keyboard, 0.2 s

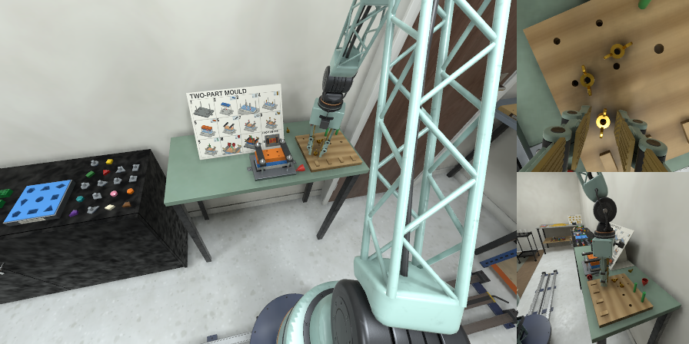R 273 681 708, 0 100 0, 95 0 -32, 34. Camera 726, 0 76 65, 100 0 0

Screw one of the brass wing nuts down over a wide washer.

> x25
